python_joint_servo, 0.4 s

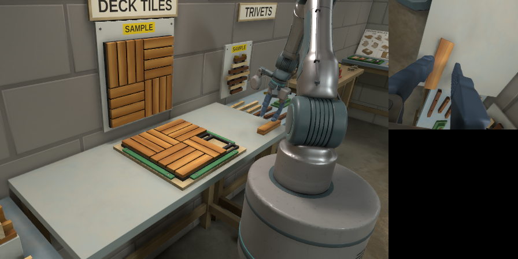R joints 56 34 109 24 33 7, 379 -421 79, 24 4 -97, 96 12 24, 41. Torso joints 196. Base. Camera -194 740 582, 58 -69 -43, -75 -66 5
arm.servo_j([0.978, 0.592, 1.905, 0.413, 0.576, 0.125])
arm.gripper.move(0.041)
torso.move(0.196)
base.move(0.000, 0.000, 0.000)

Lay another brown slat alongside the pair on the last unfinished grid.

arm.servo_j([1.013, 0.649, 1.865, 0.445, 0.529, 0.179])
